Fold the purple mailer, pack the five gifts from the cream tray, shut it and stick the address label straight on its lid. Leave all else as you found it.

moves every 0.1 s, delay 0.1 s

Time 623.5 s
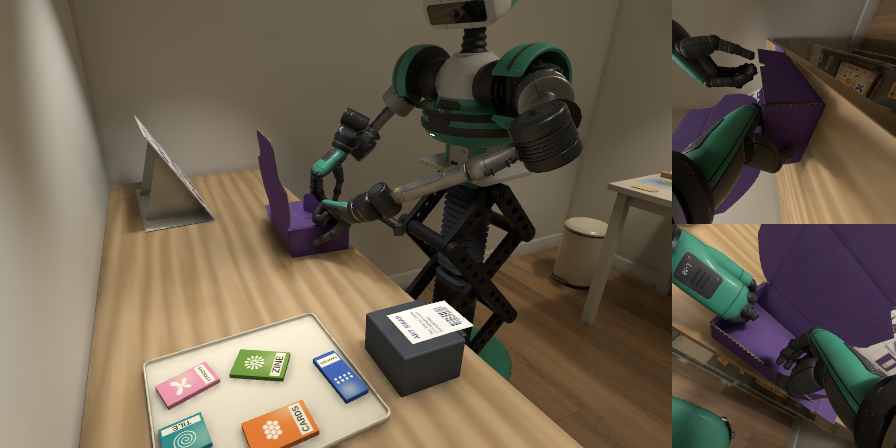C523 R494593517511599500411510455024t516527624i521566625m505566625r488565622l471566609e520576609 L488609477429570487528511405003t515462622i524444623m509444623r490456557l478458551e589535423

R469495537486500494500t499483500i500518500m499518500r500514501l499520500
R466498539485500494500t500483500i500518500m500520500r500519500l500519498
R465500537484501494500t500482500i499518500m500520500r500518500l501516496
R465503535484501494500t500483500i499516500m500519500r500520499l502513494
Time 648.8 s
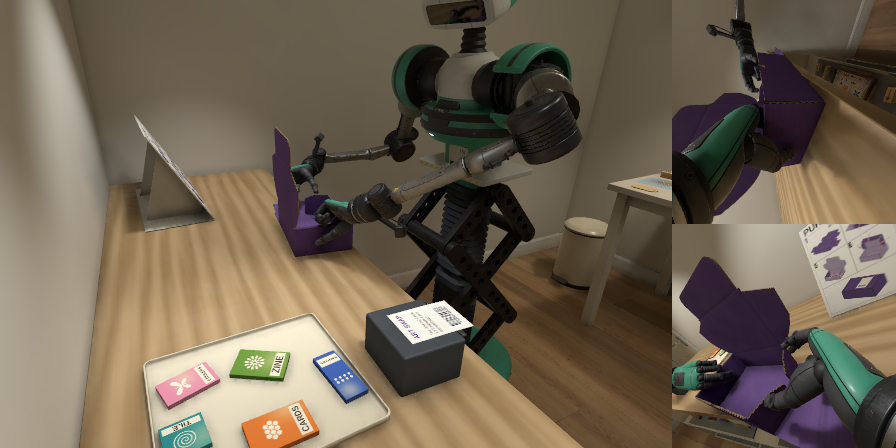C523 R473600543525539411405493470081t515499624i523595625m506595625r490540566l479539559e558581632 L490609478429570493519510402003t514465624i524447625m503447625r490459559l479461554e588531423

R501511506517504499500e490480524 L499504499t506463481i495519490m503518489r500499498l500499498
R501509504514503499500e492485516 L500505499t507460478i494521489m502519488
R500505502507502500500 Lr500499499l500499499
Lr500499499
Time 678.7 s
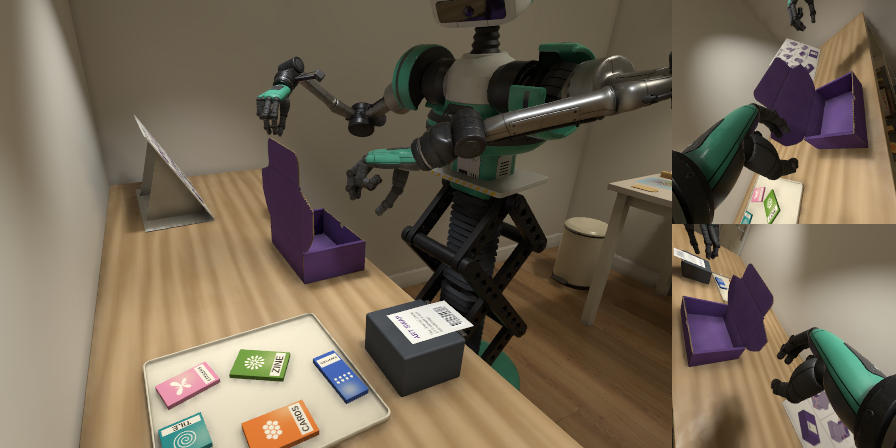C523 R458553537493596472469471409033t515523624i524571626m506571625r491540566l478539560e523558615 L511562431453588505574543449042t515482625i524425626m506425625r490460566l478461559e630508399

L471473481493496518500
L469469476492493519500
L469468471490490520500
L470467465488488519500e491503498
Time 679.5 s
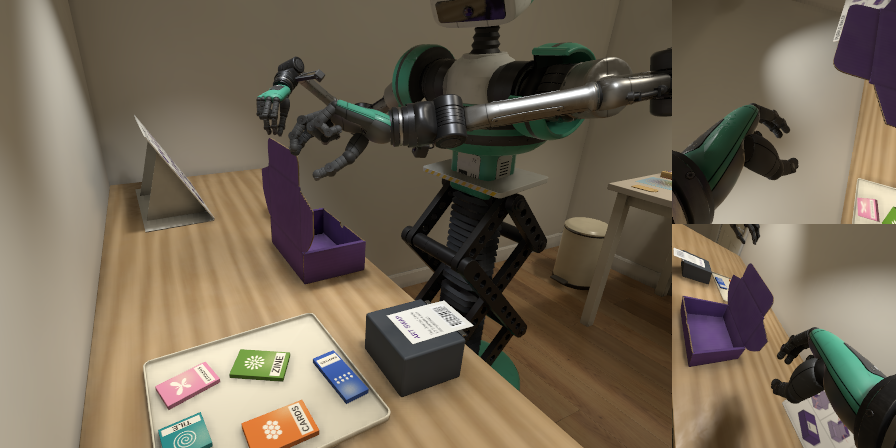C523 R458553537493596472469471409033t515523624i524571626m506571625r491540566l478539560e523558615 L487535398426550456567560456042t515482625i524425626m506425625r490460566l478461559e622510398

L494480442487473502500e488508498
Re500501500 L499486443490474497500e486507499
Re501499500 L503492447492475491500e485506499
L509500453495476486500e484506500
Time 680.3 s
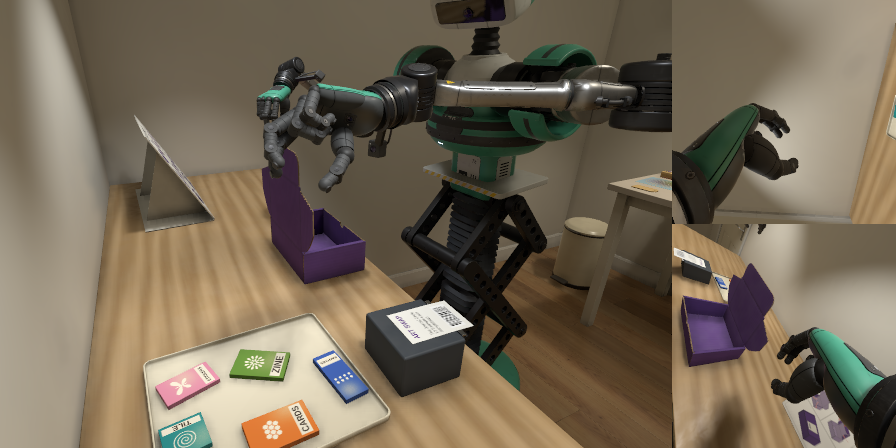C523 R458553537493596472469471409033t515523624i524571626m506571625r491540566l478539560e523558615 L495535359486554417597524499042t515482625i524425626m506425625r490460566l478461559e609516397

L535532480517494471500e492512500
L535528489521499473500e493510500
L533528500523505474500e495511501
L529524509525511478500e495510501
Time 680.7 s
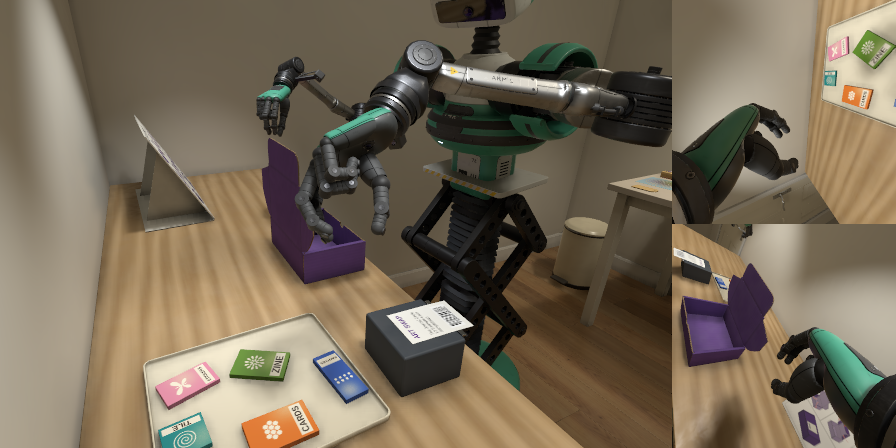C523 R458553537493596472469471409033t515523624i524571626m506571625r491540566l478539560e523558615 L510549354517574435598481503042t515482625i524425626m506425625r490460566l478461559e607522397

L526519515526516483500e497509501
L522515519526519487500e496509501
L518510520525521492500e496508501
L515506520524522496500e497509502
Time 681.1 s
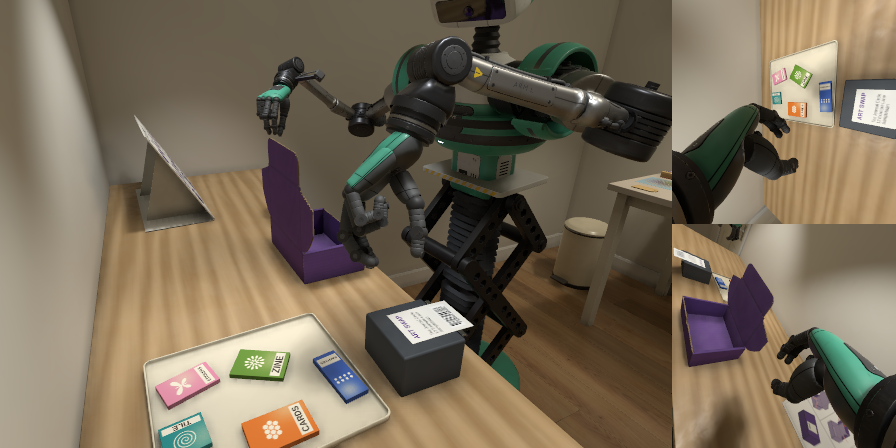C523 R458553537493596472469471409033t515523624i524571626m506571625r491540566l478539560e523558615 L522558363521591463586465462042t515482625i524425626m506425625r490460566l478461559e606525398

L513501519522521500500e496507501
L512499518519520503500e497507500
L510497515516518505500
L508496512514515505500
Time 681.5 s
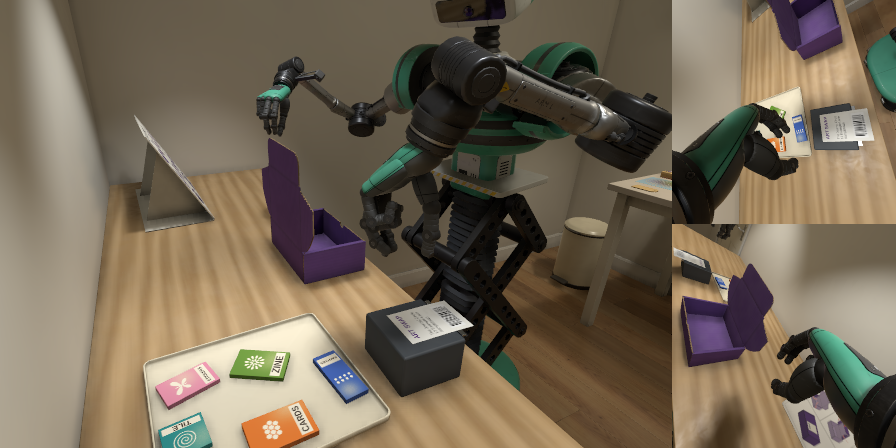C523 R458553537493596472469471409033t515523624i524571626m506571625r491540566l478539560e523558615 L526558371511598484571481433042t515482625i524425626m506425625r490460566l478461559e605529398

L506496510512513505500
L505497507509510505500
L503497505506506504500
L502498502503503502500
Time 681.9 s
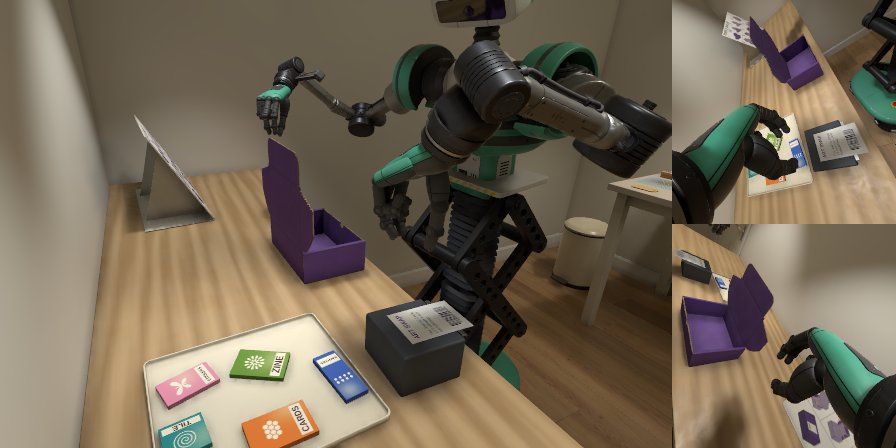C523 R458553537493596472469471409033t515523624i524571626m506571625r491540566l478539560e523558615 L528556376500600499558499419042t515482625i524425626m506425625r490460566l478461559e605530398

L501499501
hold
hold
hold
B500502498
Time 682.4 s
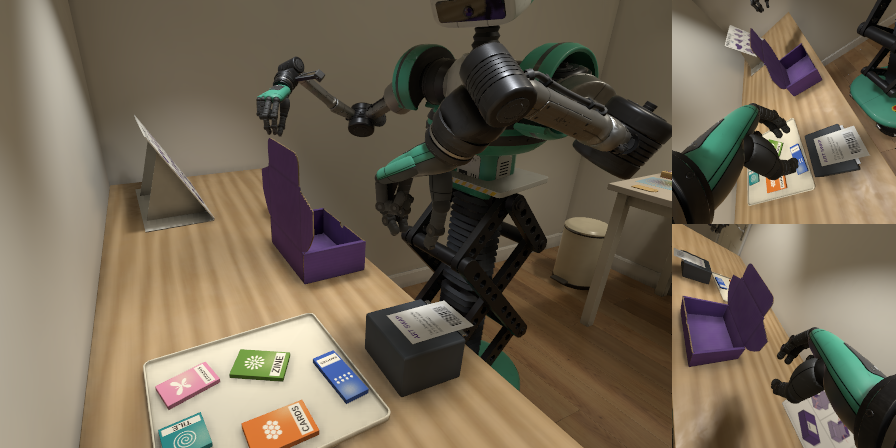C523 R458553537493596472469471409033t515523624i524571626m506571625r491540566l478539560e523558615 L528556376500600500557500418042t515482625i524425626m506425625r490460566l478461559e605530398

B499508491
B499516481
B499523471
B498531461
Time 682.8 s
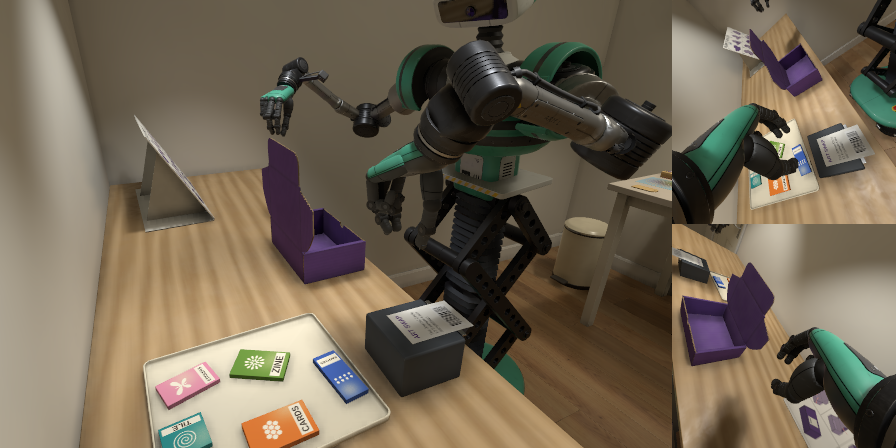C523 R462553540491596472464471411033t515523624i524571626m506571625r491540566l478539560e531558614 L524556375500600499553500415042t515482625i524425626m506425625r490460566l478461559e602530393

B498538453
B498544446
B498548439
B498552434
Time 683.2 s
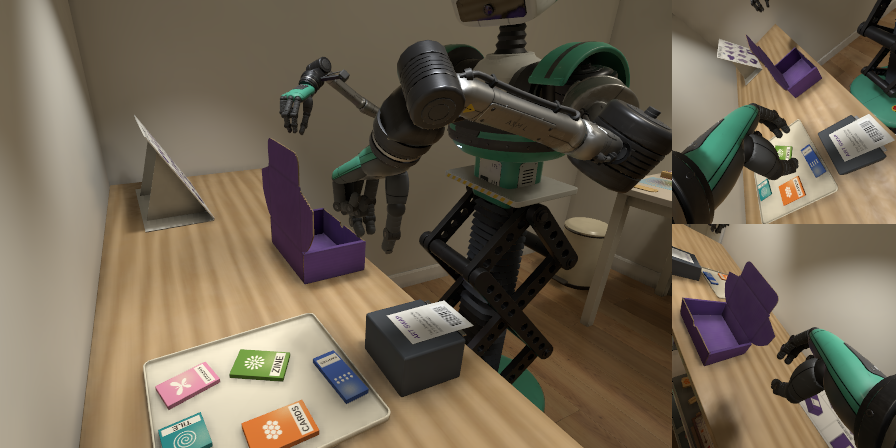C523 R476553545487596474450471418033t515523624i524571626m506571625r491540566l478539560e556558607 L511556373500600500539500408042t515482625i524425626m506425625r490460566l478461559e591530378

B498555432
B498556431
B498556430
B498555432
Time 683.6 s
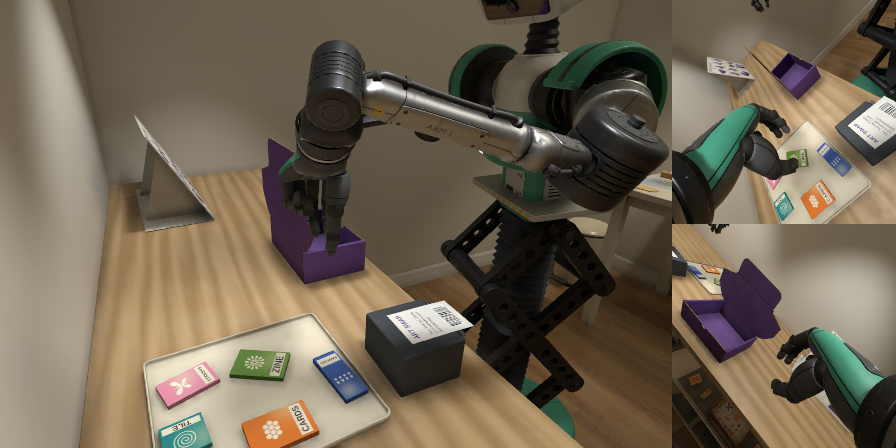C523 R498553548481596478433471432033t515523624i524571626m506571625r491540566l478539560e587558593 L492556373500600500516500401042t515482625i524425626m506425625r490460566l478461559e573530362

B498552436
B499547441
B499542447
B498537454
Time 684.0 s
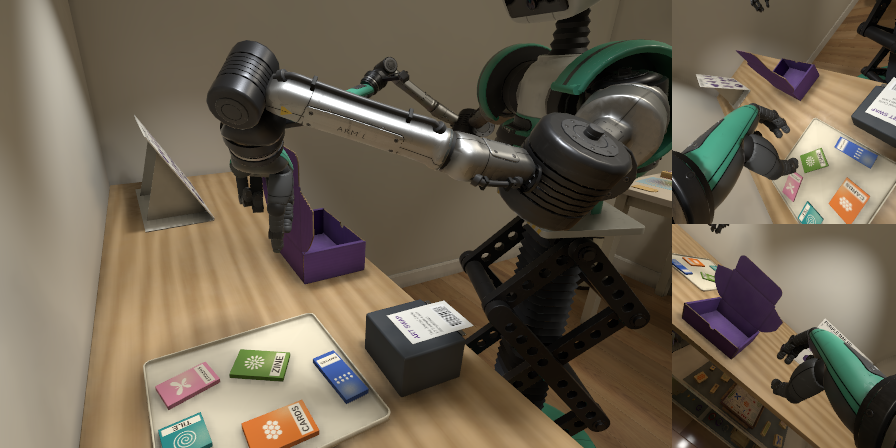C523 R512553548478596481423471443033t515523624i524571626m506571625r491540566l478539560e610558576 L480556375500600500501500400042t515482625i524425626m506425625r490460566l478461559e555530350

B498530463
B498522472
B499514483
B499506493
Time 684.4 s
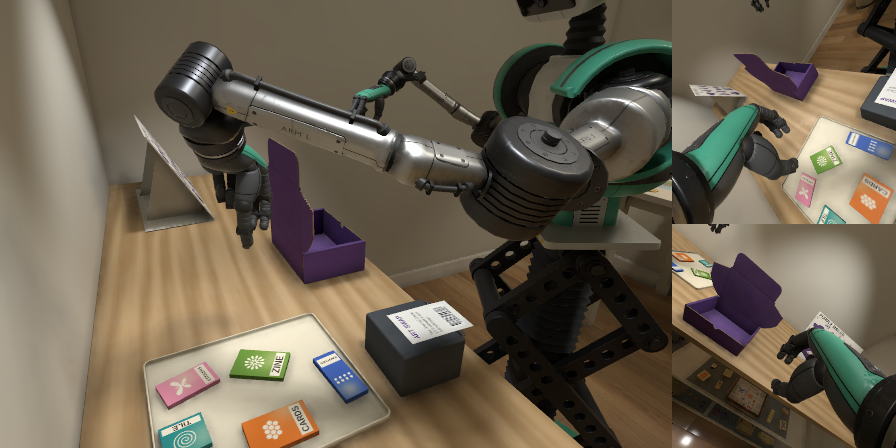C523 R521553546477596483418471450033t515523624i524571626m506571625r491540566l478539560e621558566 L473556377500600500492500400042t515482625i524425626m506425625r490460566l478461559e546530346

hold
hold
hold
hold
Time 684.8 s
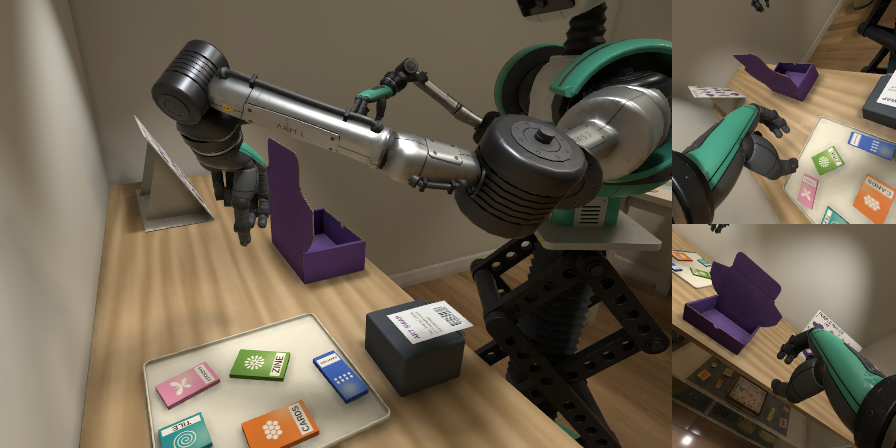C523 R521553547477596483418471450033t515523624i524571626m506571625r491540566l478539560e621558566 L473556378500600500492500400042t515482625i524425626m506425625r490460566l478461559e546530346

hold
hold
hold
hold
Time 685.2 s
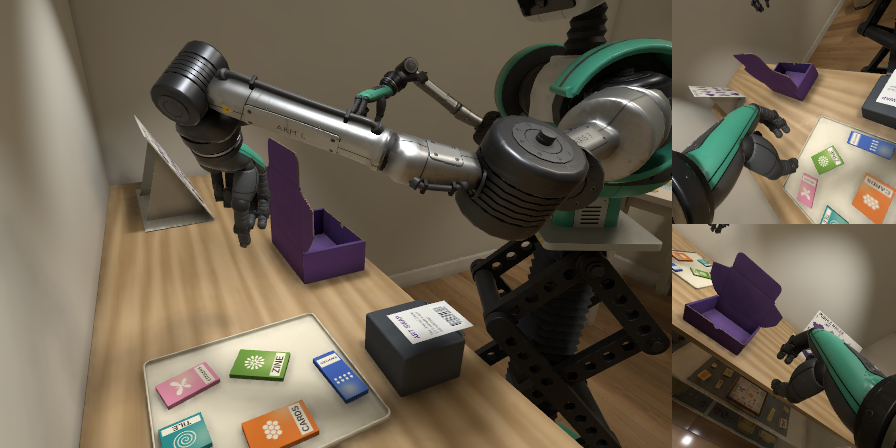C523 R521553547477596483418471450033t515523624i524571626m506571625r491540566l478539560e621558566 L473556378500600500492500400042t515482625i524425626m506425625r490460566l478461559e546530346

R500502500 L500502500
R500508500e498510499 L500508500e497515503
R499515500e496520498 L500516500e495529504
R499522500500500499500e495527498 L499524500500500499500e495536504
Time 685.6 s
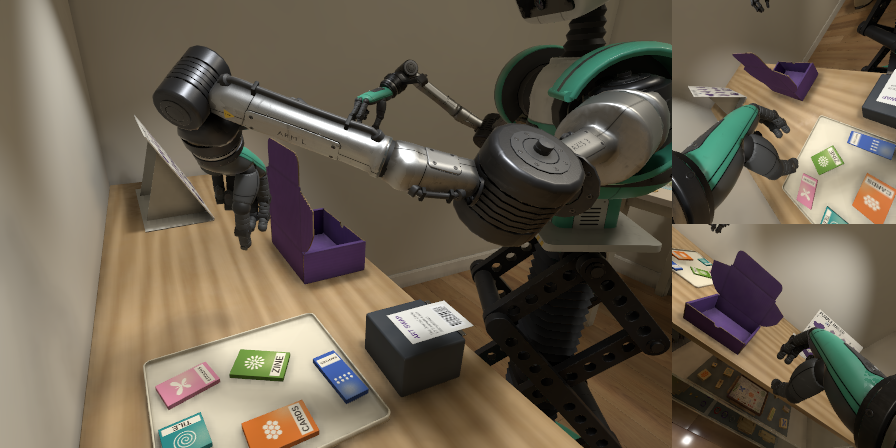C523 R521558547477596483418471450033t515523624i524571626m506571625r491540566l478539560e620563565 L473562378500600500492500400042t515482625i524425626m506425625r490460566l478461559e545536347

R499526500e496529497 L498526501e495535503
R499526500e497529497 L499526501e496534502
R500521500e497526499 L501522500e497531500
R501520500e497525499 L501520500e497529500
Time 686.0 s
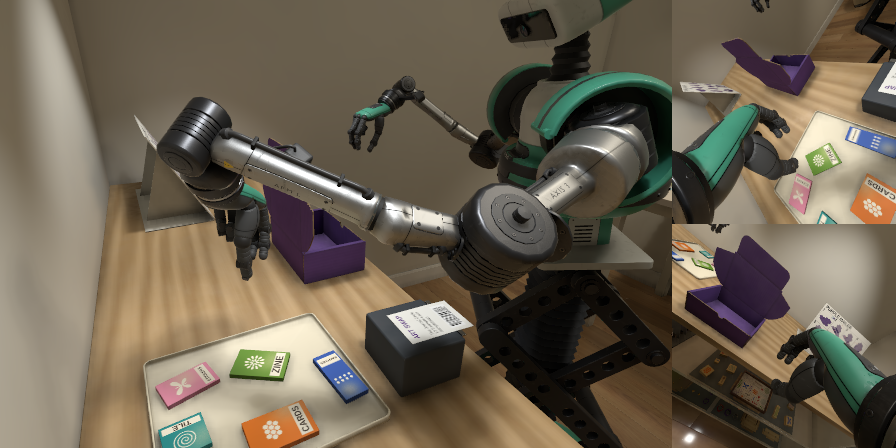C523 R520568547477596483418472450033t515523624i524571626m506571625r491540566l478539560e619575564 L472571378500600500492500400042t515482625i524425626m506425625r490460566l478461559e544551348

R501520500e497525499 L500520500e496528500
R500519500e496524500 L500519500500500499500e496528500
R500520500e496525500 L500520500e496530500
R500521499e495527499 L500521500500500500500e496532500
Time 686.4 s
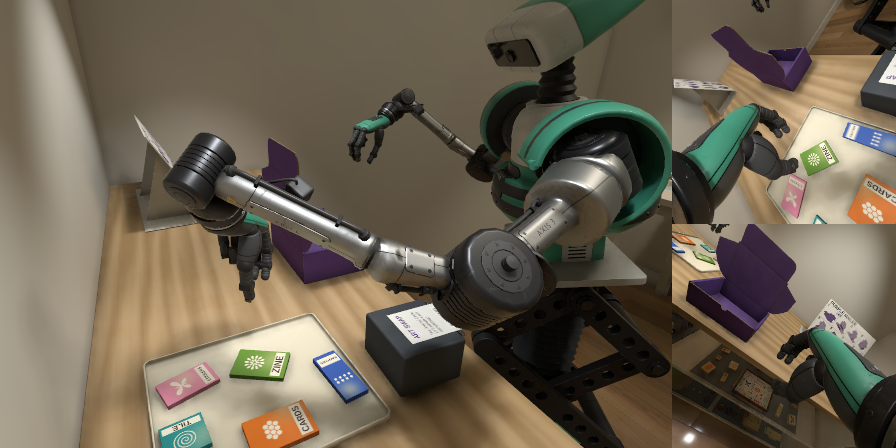C523 R521577547477596483418472450033t515523624i524571626m506571625r491540566l478539560e617586564 L472581378501600500492500400042t515482625i524425626m506425625r490460566l478461559e542564347

R500519499e495527499 L501519500e496532501
R501514500e494524500 L501513500e495529501
R501506500500500501500e494518502 L501506500e494522502
R501500500e496508501 L501500501500500501500e496511502
